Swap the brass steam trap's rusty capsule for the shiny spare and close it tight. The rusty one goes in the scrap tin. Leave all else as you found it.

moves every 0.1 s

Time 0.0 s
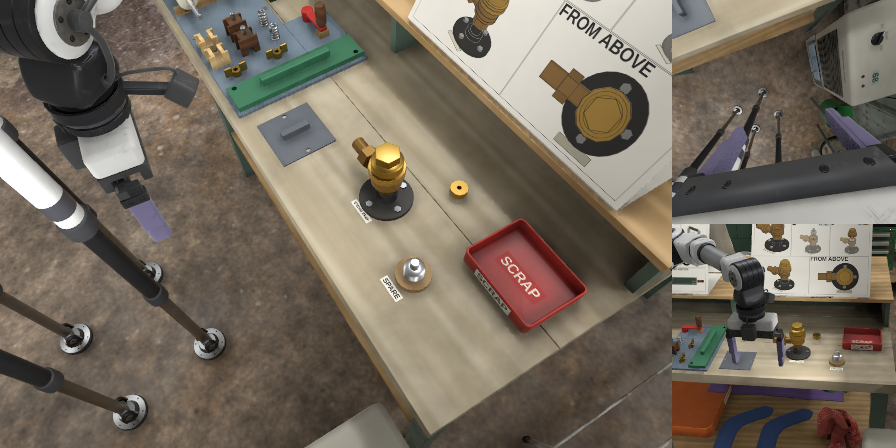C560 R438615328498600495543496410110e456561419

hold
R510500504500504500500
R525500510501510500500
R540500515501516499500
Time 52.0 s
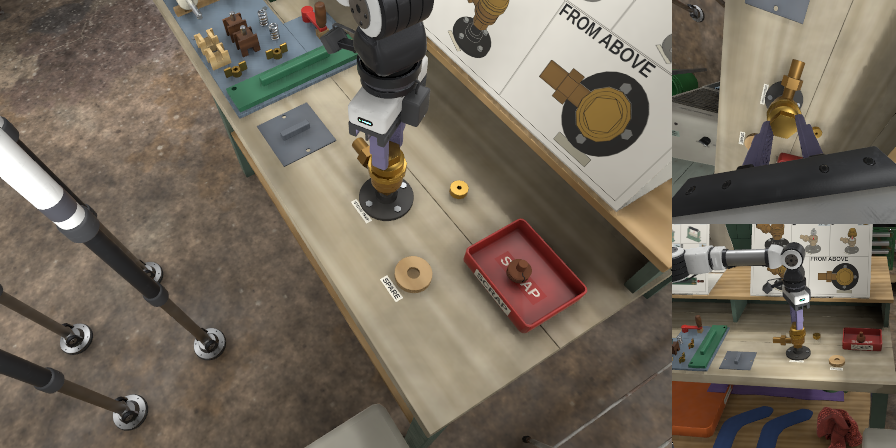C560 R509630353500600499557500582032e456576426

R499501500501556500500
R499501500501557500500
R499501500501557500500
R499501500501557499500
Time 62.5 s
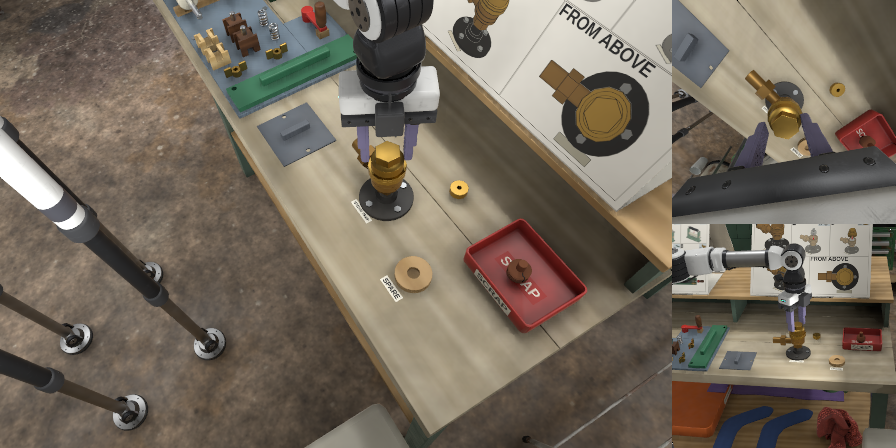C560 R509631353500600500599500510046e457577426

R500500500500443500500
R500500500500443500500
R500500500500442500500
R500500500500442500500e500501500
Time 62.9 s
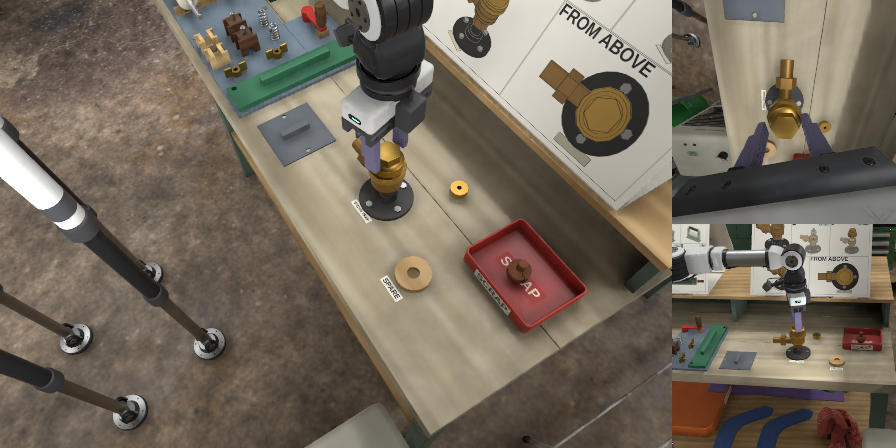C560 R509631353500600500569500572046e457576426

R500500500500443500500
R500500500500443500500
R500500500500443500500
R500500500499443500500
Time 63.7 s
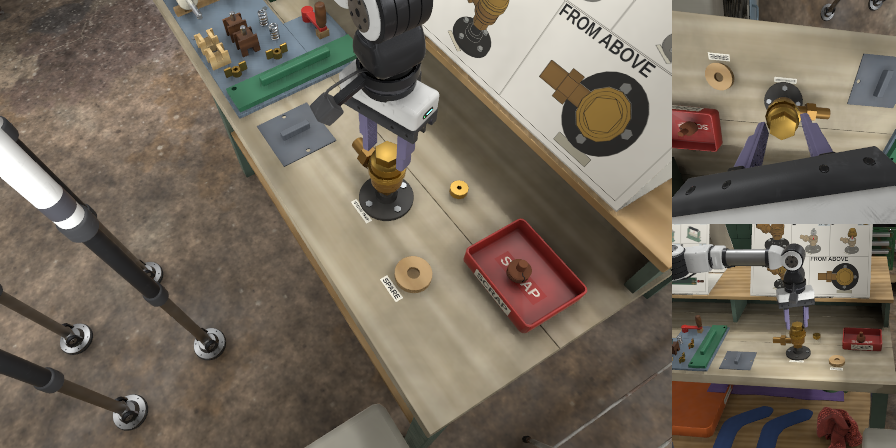C560 R509631353500600500418500558046e456574426

R500500500500443500500
R500500500500446500500
R500500500500465500500
R500500500500486500500
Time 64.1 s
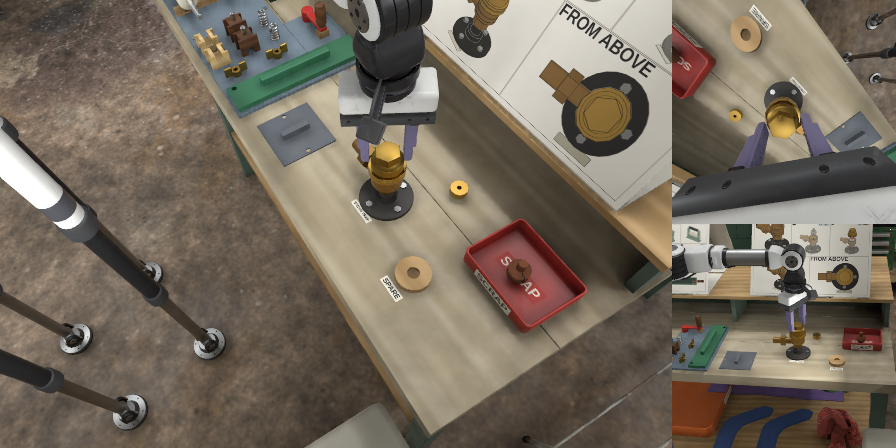C560 R509631353500600500400500501046e456574426

hold
hold
R500499500500500500472
hold
hold
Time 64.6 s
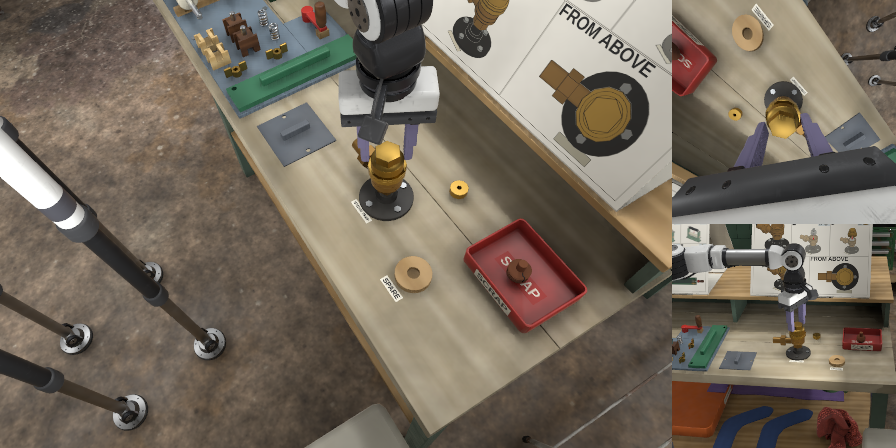C560 R509631353500600500400500500046e456574426

hold
hold
hold
hold
hold
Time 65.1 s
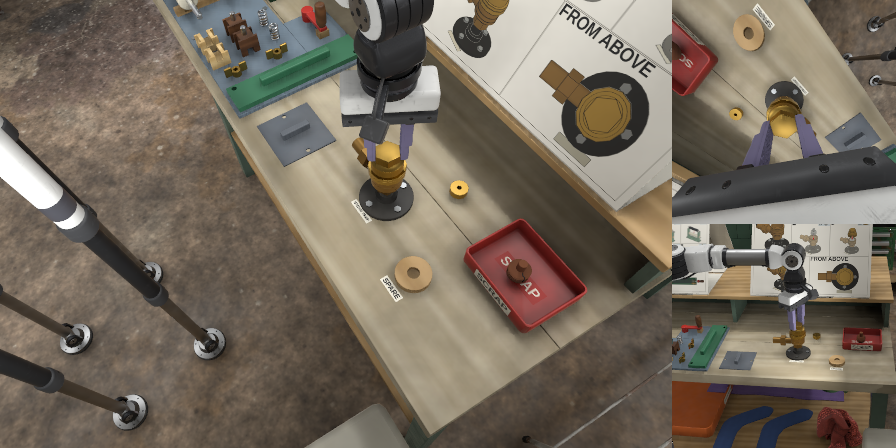C560 R509631353501600500400501500032e456574426

hold
hold
R499501500500523501500
R499501500500545501500
R499501500500557501500
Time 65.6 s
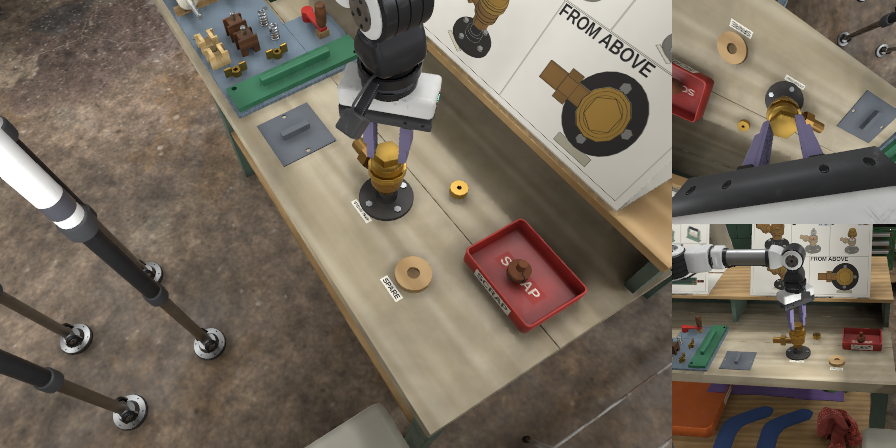C560 R509631353501600500404501529032e456574426

R498501500500558500500
R498501500501558500500
R498501500501558500500
R498501500501558500500
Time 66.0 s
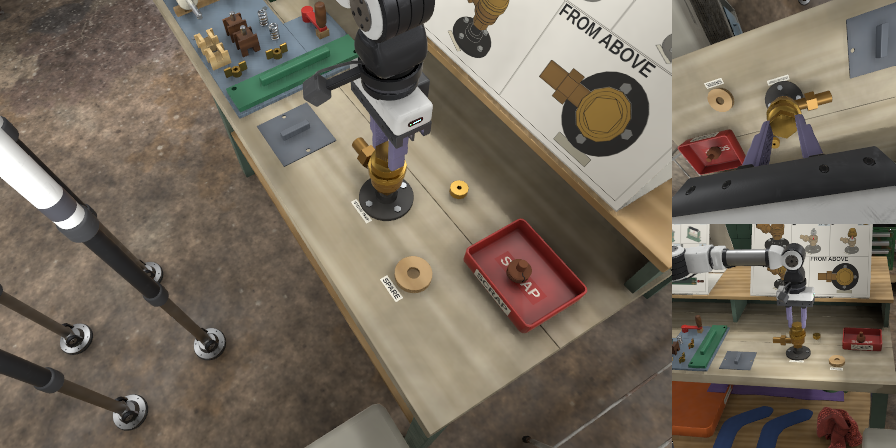C560 R509631353500600500464500593032e457575426

R498501500501558500500
R498501500501558500500
R498501500501558500500
R498501500501558500500e500504500
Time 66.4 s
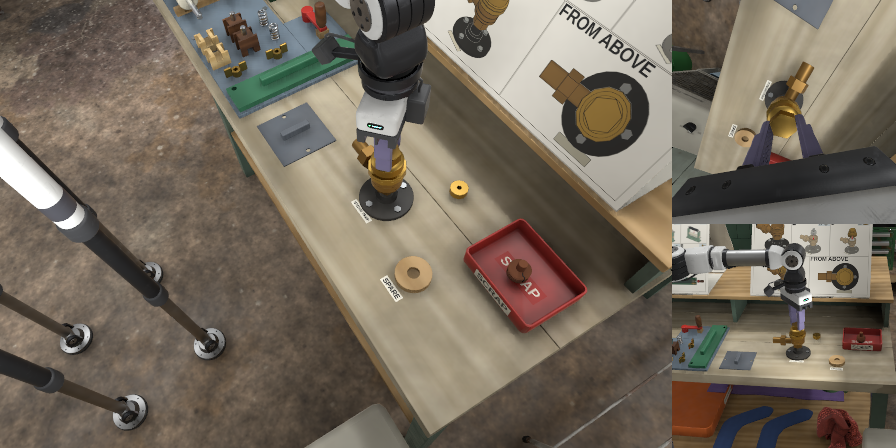C560 R509631353500600499542500591032e457575426

R498501501501558500500
R498501501501558500500
R498501501501558500500
R498501501501558500500
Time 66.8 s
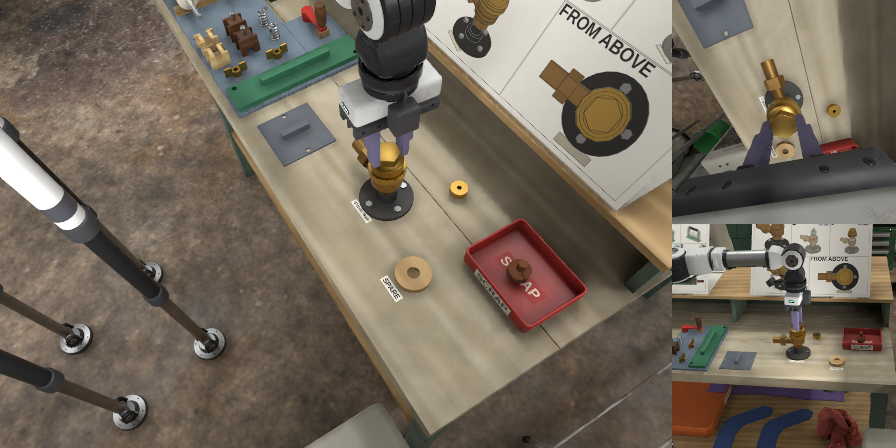C560 R509631353500600499594501533032e457577426

R498501501501558500500
R498501501501558499500
R499501501501558499500
R499501501501558499500
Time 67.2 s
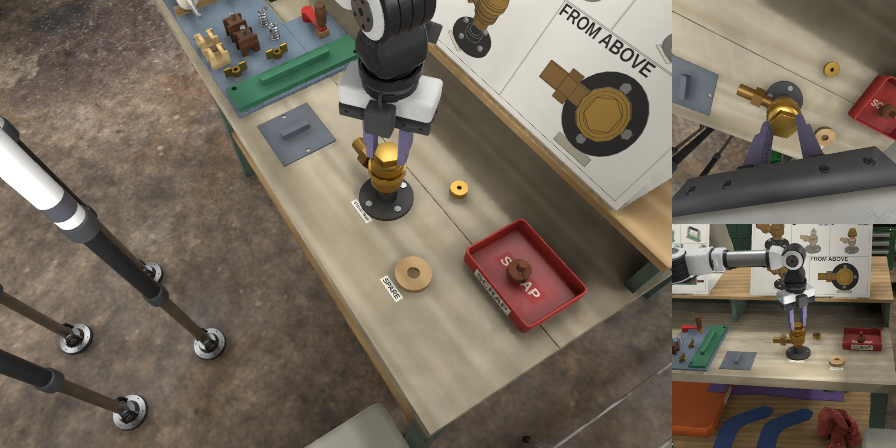C560 R509631353499600499589500455032e457577426

R499501501501558499500
R499501501501558499500
R499501501500558499500
R499501501500558500500
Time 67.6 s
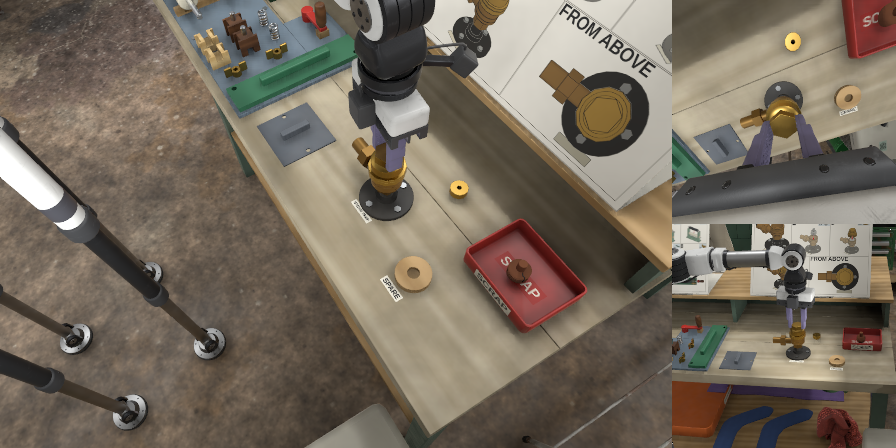C560 R509631353500600500529500404032e457577426

R499501501500558500500
R499501501500558500500
R499501500500555499500
R499501500500536499500
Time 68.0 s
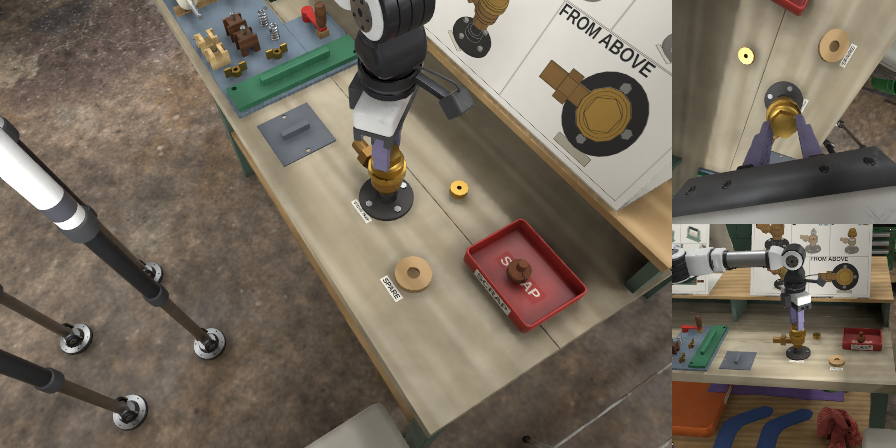C560 R509631353500600500461500408032e457577426

R499501500500515500514
hold
hold
R500500500
